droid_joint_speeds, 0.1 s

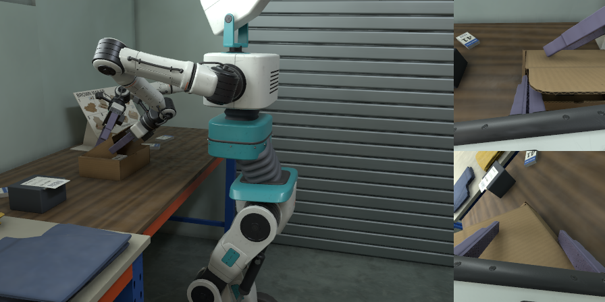R joints 80 19 -91 55 -49 59 -20, 591 28 103, -2 74 -67, 63 -51 -59, 128. L joints 107 22 -129 131 -150 81 136, 484 107 114, 79 1 -62, 11 -99 12, 2. Torso joints 331. Base. Camera -283 1360 483, 26 -93 -25, -96 -27 3

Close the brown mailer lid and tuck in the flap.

[0.00, 0.00, 0.00, 0.00, 0.00, 0.00, 0.00, 0.00, 0.02, 0.02, 0.00, 0.06, -0.01, 0.02, -0.02, 0.88, 0.000, 0.000, 0.000, 0.00]
